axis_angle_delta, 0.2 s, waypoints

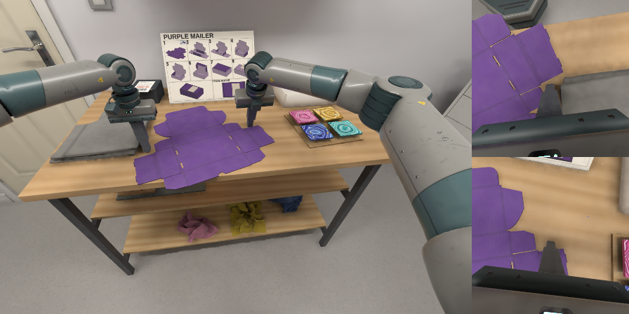R 812 -176 15, 34 -1 -94, -1 -100 0, 0. L 713 208 18, 0 0 -100, 1 100 0, 0. Base. Camera 139 -13 462, 73 -12 -68, -16 -99 0

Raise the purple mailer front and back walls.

right position: -4.4 -1.3 -0.3; rotation: 0.00 1.00 0.00 6.6
left position: -1.2 -0.4 -0.7; rotation: -0.12 -0.69 -0.71 0.6
base: 0.0 0.0 0.0
